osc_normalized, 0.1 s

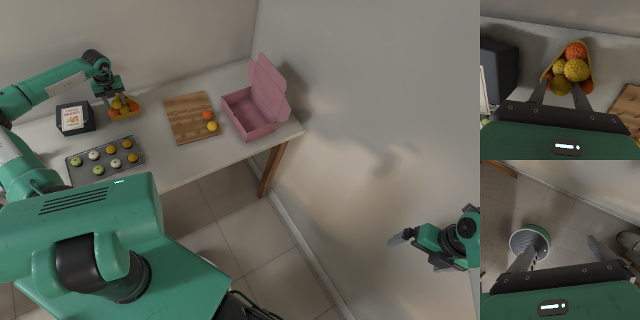R 448 -529 1123, 0 0 -100, 0 -100 0, 110. L 523 613 906, 1 -1 -100, 82 -58 1, 51. Base. Camera 79 -161 1785, 48 19 -86, 50 -86 9

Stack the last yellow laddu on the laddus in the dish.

[0.000, 0.000, 0.000, 0.000, 0.000, 0.000, -1.00, -0.002, 0.000, 0.034, 0.000, 0.000, 0.000, 0.08, 0.000, 0.000, 0.000]
